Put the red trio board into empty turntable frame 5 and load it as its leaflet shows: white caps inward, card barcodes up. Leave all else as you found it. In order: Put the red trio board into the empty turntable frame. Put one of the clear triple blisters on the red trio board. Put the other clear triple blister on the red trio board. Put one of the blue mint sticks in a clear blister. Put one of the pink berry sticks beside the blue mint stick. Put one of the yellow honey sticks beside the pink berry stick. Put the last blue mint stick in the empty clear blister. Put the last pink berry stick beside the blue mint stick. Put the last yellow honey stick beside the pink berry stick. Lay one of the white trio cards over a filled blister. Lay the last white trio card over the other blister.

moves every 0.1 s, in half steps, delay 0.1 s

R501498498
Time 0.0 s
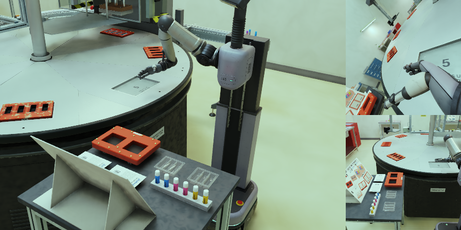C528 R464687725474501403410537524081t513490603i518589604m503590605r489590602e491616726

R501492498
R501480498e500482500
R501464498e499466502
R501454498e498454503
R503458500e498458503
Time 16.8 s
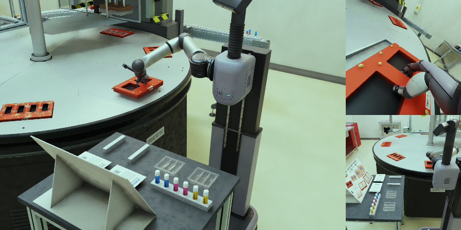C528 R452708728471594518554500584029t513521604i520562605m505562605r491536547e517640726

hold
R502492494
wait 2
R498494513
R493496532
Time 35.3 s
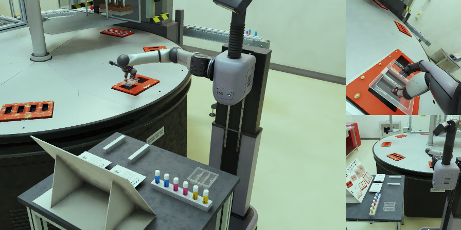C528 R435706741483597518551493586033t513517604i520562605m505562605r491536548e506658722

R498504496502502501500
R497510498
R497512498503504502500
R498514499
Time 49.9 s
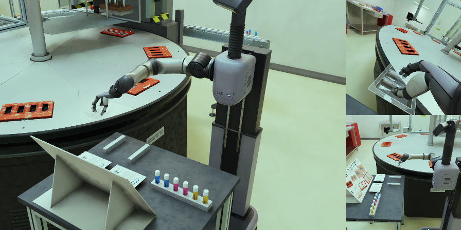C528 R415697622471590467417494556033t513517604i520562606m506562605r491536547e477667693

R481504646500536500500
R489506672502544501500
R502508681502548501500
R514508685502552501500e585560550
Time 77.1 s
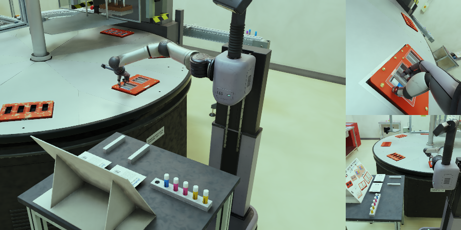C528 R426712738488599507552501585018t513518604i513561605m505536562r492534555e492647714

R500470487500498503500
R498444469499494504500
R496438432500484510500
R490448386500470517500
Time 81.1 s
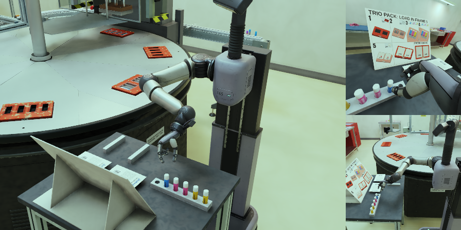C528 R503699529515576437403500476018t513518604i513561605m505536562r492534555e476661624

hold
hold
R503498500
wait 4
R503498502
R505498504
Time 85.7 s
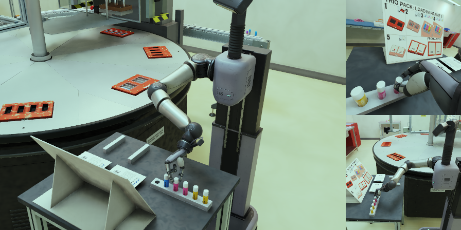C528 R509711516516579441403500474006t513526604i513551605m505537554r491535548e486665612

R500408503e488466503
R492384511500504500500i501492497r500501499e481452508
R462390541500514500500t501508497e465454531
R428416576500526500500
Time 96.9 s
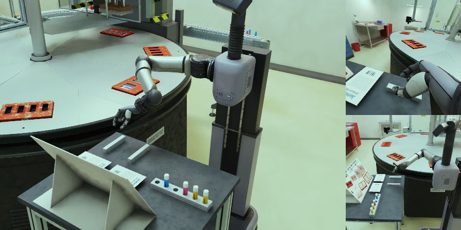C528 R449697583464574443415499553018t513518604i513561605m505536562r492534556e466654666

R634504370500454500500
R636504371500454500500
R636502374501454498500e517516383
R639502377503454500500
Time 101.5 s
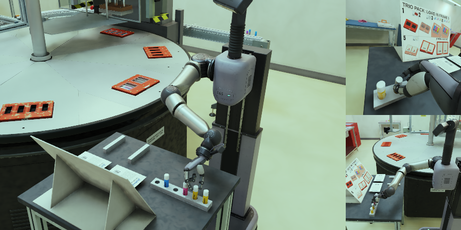C528 R527711506516579440403500475009t513523604i513553605m505537562r492533556e502664599

Rt501500500i499500500m499500500r500501500
Rt500504499i500497499r500501500
Rt500508498i501492498m500500499r500501498
Rt501511497i502489496m501500497
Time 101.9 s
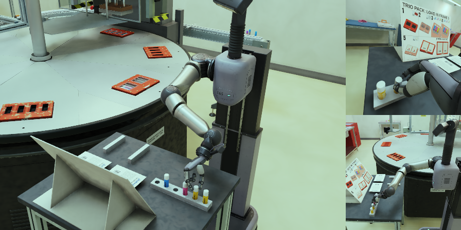C528 R527711506516579440403500475007t513524604i513552605m505536562r492534555e502664599

Ri502490497
Rt501507498i501493498m500500497r500500498
Rt500504499i500497499r500500498
Ri500496499m500500497r500500498
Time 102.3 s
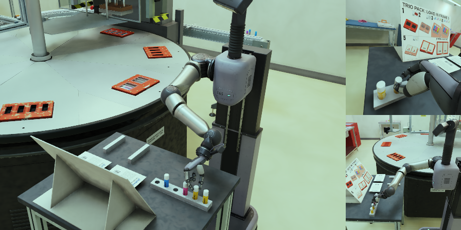C528 R527711506516579440403500475006t513525604i513551605m506537558r492534552e502664599

Rr500501498
hold
hold
R502476501
R502448501m500500501
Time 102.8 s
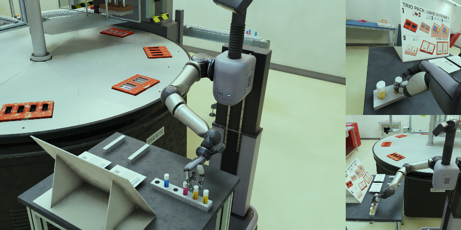C528 R527711506516579440403500475007t513525604i513551605m506537556r492535550e502664599

R500406503t500503500r500499501e484460501
R493382512500502500500i500496499e475450506
R462390541500512500500e452454524
R425416577499524502500e428462546
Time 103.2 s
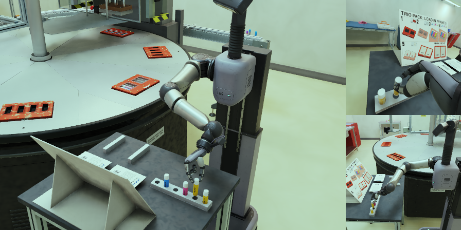C528 R527698506515579440403500475007t512524605i513551605m506537556r492534550e498657600

R394452606499534502500t501505499i501496499e413480567
R376476622499538502500t501506499i501495499e405488584
R369490629500540500500t501507498i501494498e408498596
R366496632500542500500t500507498i501493498m500500499r500501499e415502604
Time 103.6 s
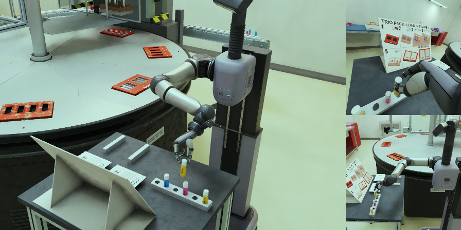C528 R511690522505578438400500492007t513525605i513551605m506537557r492534550e484654612

R365498634500542500500t500508498i501492498m500501498r500501498
R365500634499544502500t500509498i501491498
R365500634499544502500i501491497m500501498r500501498
R365500634502544501500t501508498e449496622
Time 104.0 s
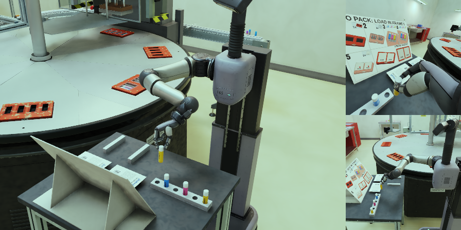C528 R489689542491578438401500514006t512525604i513551606m506538555r492535549e472654629

R366500632502542501500m500500498e458498626
R366500632502542501500e468500631
R368498631500542500500
R368498634500544500500t501506498i501495498
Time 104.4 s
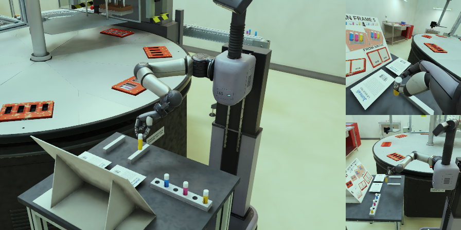C528 R467689563477578442407499536007t512525605i513551605m506538553r491536548e466653650

R374498636500544500500t501505499i501497499m500500502r500499501
R378498641500544500500m500499503r500499502
R384498646501546498500t500504499m500499503
R391498650501546498500i500495499m500500502
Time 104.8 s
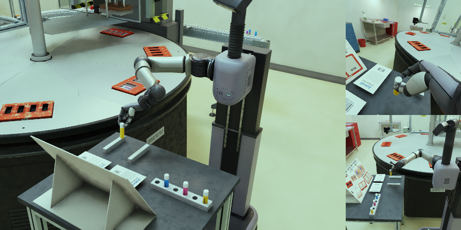C528 R446689584464578448418500557007t513525605i513552605m506537555r492535549e466651669

R398498654501548496500
R406500660501548496500
R417500665500550493500
R425500671502550491500
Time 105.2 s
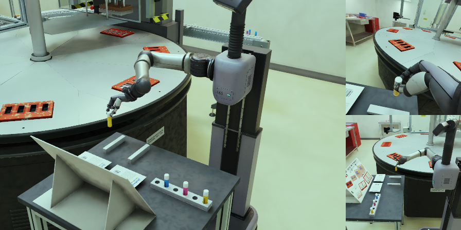C528 R429690609454579459435502576007t512525604i513551605m506537556r491535550e470650685

R437500675503550490500
R447502678501550488500
R461502680502550487500
R471502683501550486500
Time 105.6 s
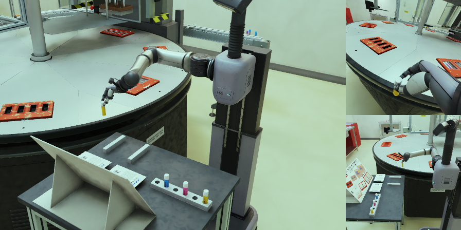C528 R418690637450582472457504590007t512525604i513551605m506537556r491535550e478650699

R484502685502550484500
R494504685502550484500
R506504686502550481500
R514504685502550481500
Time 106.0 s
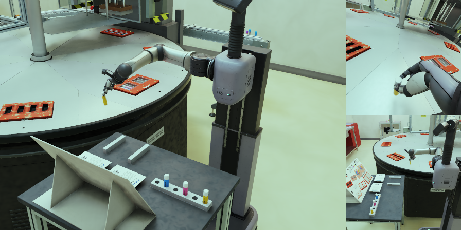C528 R415691667451586486484506598007t512525604i513551605m506537556r491535550e487650710

R525504684500548480500
R534506682500548480500
R545506681501546478500
R551506680500544477500
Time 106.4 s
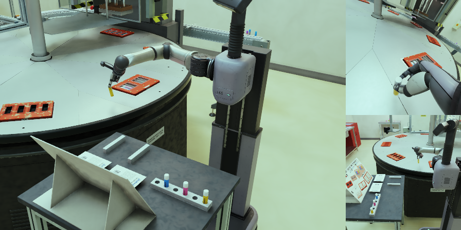C528 R419692696459591498510507599007t512525604i513551605m506537556r491535550e497651718

R559506676500544477500
R563506669500542477500
R563506654500538480500
R557504637499534482500
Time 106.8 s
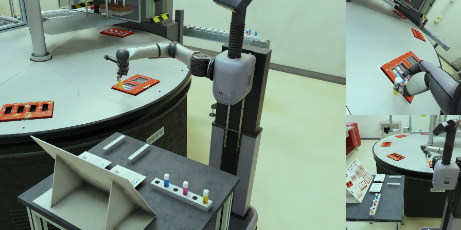C528 R428694724471596506534505594007t512525604i513551605m506537556r491535550e506651722

R550502614499528484500
R541502593500524487500
R530502570500518490500
R521500548500512493500
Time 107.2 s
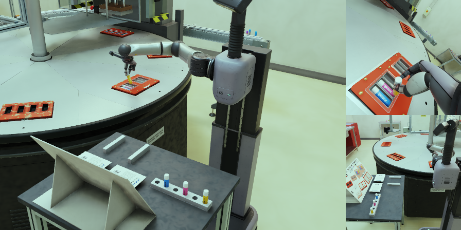C528 R436694743481598508548502588007t512525604i513551605m506537556r491535550e509650724

R512500527
hold
R503498502
hold
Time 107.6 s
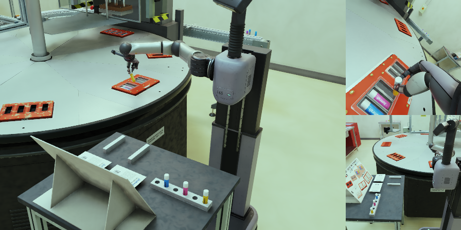C528 R438695748484598509552501586007t512525604i513551605m506537556r491535550e509650724

hold
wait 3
R500498493
hold
hold
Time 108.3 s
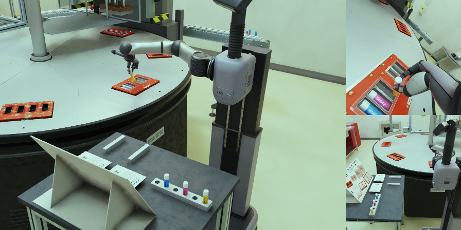C528 R438695748484598509552501586007t512525604i513551605m506537556r491535550e509650724

Re492468497
hold
hold
hold
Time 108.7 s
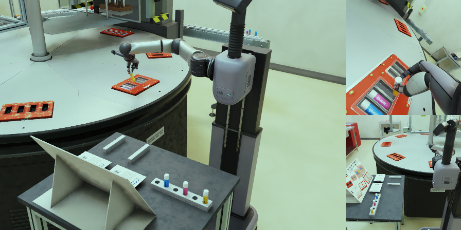C528 R438695748484598509552501586007t512525604i513551605m506537556r491535550e509646724

R498514499498502496500
R494532501496502492500
R494552501
R493558502498500493500
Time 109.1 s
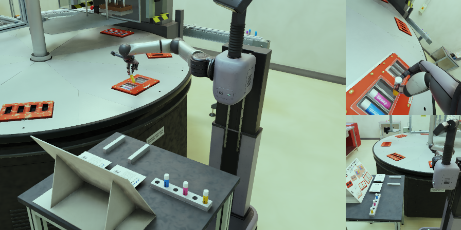C528 R437699748487599508552500585007t512525604i513551605m506537556r491535550e506647723

R488552506
R480540510
R473532512
R473528512
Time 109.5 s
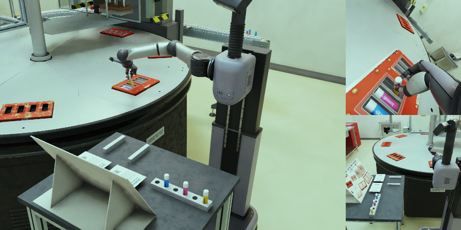C528 R435706750488599507552500585007t512525604i513551605m506537556r491535550e502650721

R480528510
R492526504
R504522498
R510516493
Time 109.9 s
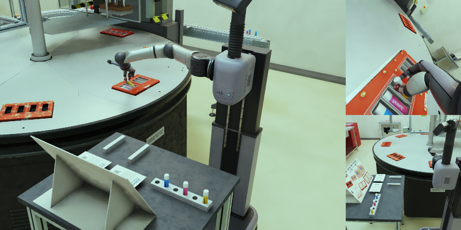C528 R432711751488599507552500585007t512525604i513551605m506537556r491535550e499651719

hold
hold
R504500495
hold
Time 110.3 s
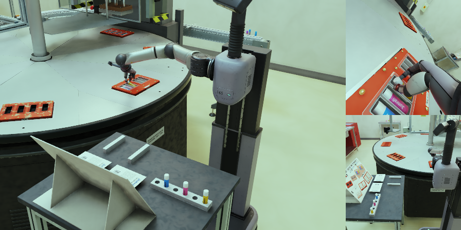C528 R433712751488599507552500585007t512525604i513551605m506537556r491535550e500652720

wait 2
Rt500503499i500498499
Rt499500500i500501500
Rt500498500i500502500
Rt500497500i500503500
Rt500496500i500504500
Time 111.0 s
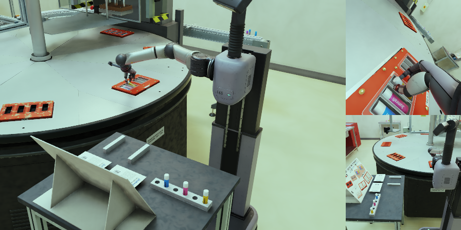C528 R433712751488599507552500585009t512523604i513553605m506537556r491535550e500652720

Rt500494500i499507500m500500502r500499502
Rt500496500m500499503r500499504
Ri500504500m499499504r500499504
Rr500500503
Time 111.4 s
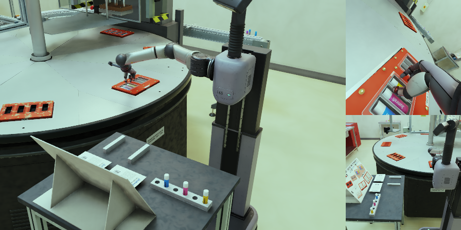C528 R433712751488599507552500585017t512518604i512560605m506536559r492534553e500652720

Rr500500502
R500498497m500500502
hold
R500494497r500500501
